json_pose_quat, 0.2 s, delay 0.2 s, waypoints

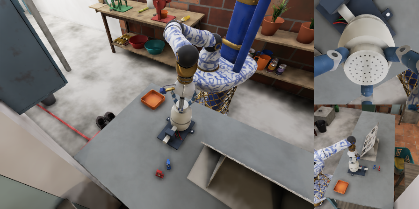R 502 291 171, 0 0 -100, -71 -70 0, 51, tips 0 -34 146, 30 16 146, -28 17 146. Camera 809 649 716, -29 -58 -76, -86 50 -5
{"arm": {"position": [0.502, 0.291, 0.171], "rotation": [0.000, -0.923, 0.384, 0.000], "gripper": 0.051, "thumb": [0.000, -0.034, 0.146], "index": [0.030, 0.016, 0.146], "middle": [-0.028, 0.017, 0.146]}}

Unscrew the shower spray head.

{"arm": {"rotation": [-0.001, -0.908, 0.419, 0.000], "gripper": 0.055, "thumb": [0.000, -0.037, 0.146], "index": [0.031, 0.018, 0.146], "middle": [-0.030, 0.018, 0.146]}}
